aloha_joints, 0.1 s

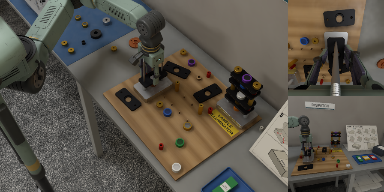R joints -35 98 79 118 77 95 100, 605 -180 893, 0 0 -100, 8 100 0, 47. Torso joints 618. Base. Camera 35 -824 1909, 38 46 -80, 76 -65 -1
[-0.604, 1.717, 1.380, 2.058, 1.350, 1.667, 1.745, 0.39, 0.618, 0.000, 0.000, 0.000]

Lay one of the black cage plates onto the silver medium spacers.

[-0.605, 1.714, 1.387, 2.061, 1.356, 1.662, 1.736, 0.49, 0.618, 0.000, 0.000, 0.000]
